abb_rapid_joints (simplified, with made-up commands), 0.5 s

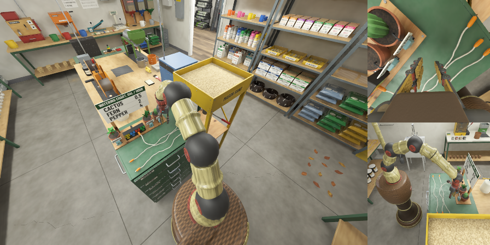R joints 16 34 27 69 1 50 30, 695 -186 87, -1 1 -100, -72 -69 0, 34. Torso joints 438. Base. Camera 42 140 907, 50 -41 -76, -63 -77 0
MoveAbsJ [15.9,34.3,27.3,68.6,0.7,50.1,29.9], v10, fine, tool0;
g_MoveTo 34.5;
Set_torso [438.3];
Set_base [0.0,0.0,0.0];

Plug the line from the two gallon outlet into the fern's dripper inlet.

MoveAbsJ [23.9,37.6,25.5,64.9,0.0,52.3,44.3], v200, fine, tool0;
Set_base [0.1,0.0,0.0];
